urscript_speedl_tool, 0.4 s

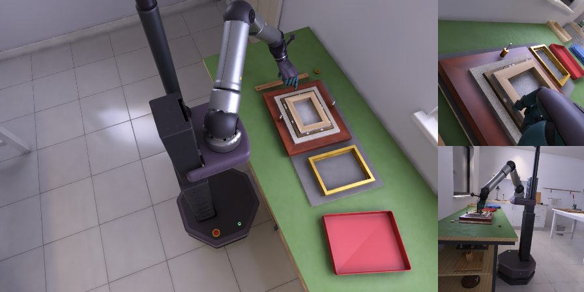R 296 1071 877, 1 100 0, 65 0 -76, 63, tips 15 -7 124, 15 98 126, 6 43 74, -10 40 66, -22 39 59. Base. Camera 1989, -4 90 44, 100 4 0

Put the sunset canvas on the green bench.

speedl(in_tool([-0.090, 0.136, -0.018, 0.00, 0.00, -0.92]), a=5)
rq_move(168)
set_thumb([0.003, 0.031, -0.043])
set_index([0.000, -0.026, -0.037])
set_middle([0.000, 0.000, 0.000])
set_ring([0.000, 0.000, 0.000])
set_little([0.000, 0.000, 0.000])
set_base([0.000, 0.000, 0.000])
